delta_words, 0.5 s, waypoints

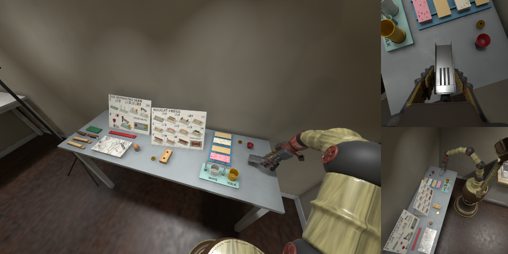R 489 719 465, -28 94 17, 52 1 85, 51. Camera 808, 0 67 74, 100 0 0

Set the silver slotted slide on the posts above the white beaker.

R left 43 up 56 cw 33 close 9
